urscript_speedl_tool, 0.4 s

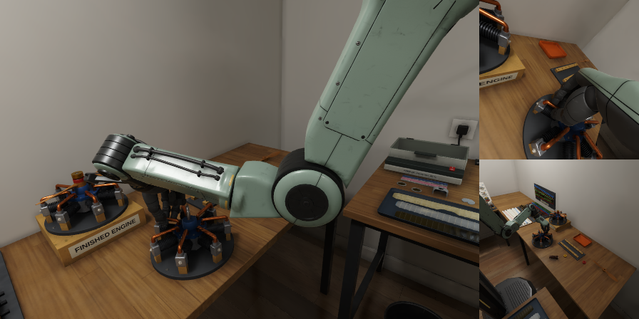R -215 387 565, 2 100 3, 26 -3 96, 7, tips 20 41 149, 31 67 150, 8 67 150, -13 52 67. Base. Camera 475, -2 38 93, 100 5 0

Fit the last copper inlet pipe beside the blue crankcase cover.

speedl(in_tool([0.000, 0.000, 0.000, 0.00, 0.00, 0.00]), a=5)
rq_move(211)
set_thumb([0.000, -0.018, 0.000])
set_index([0.000, 0.020, 0.000])
set_middle([0.000, 0.023, 0.000])
set_ring([0.000, -0.003, 0.015])
set_base([0.000, 0.000, 0.000])
